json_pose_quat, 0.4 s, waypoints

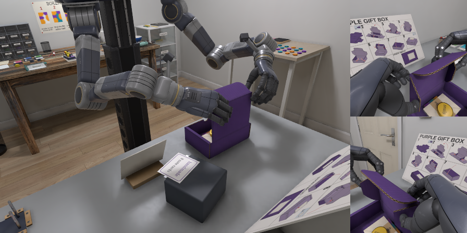R 617 -46 155, -8 64 -76, 88 40 25, 31, tips 13 25 123, 21 70 125, 4 73 124, -12 72 121, -27 74 109. L 612 110 156, -5 -64 -77, -92 33 -22, 41, tips 14 -20 124, 21 -76 125, 4 -75 125, -12 -74 122, -28 -76 109. Base. Camera 1013 -469 473, -71 50 -50, 59 80 -5
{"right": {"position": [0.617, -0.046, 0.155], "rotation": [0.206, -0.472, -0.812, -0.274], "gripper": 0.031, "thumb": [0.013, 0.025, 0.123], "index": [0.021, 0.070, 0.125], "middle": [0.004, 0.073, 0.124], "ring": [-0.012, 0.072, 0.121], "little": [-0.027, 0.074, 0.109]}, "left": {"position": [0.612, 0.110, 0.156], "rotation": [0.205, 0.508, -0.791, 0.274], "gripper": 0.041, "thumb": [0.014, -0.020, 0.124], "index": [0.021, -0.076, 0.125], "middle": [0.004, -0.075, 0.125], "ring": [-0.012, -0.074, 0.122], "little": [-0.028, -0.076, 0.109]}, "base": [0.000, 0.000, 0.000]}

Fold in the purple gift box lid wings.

{"right": {"position": [0.617, -0.032, 0.155], "rotation": [0.188, -0.474, -0.805, -0.304], "gripper": 0.013, "thumb": [0.016, 0.031, 0.122], "index": [0.021, 0.067, 0.124], "middle": [0.004, 0.070, 0.124], "ring": [-0.013, 0.067, 0.121], "little": [-0.027, 0.070, 0.109]}, "left": {"position": [0.612, 0.094, 0.155], "rotation": [0.190, 0.511, -0.782, 0.303], "gripper": 0.023, "thumb": [0.015, -0.034, 0.122], "index": [0.021, -0.066, 0.124], "middle": [0.004, -0.070, 0.125], "ring": [-0.012, -0.068, 0.122], "little": [-0.028, -0.071, 0.109]}}
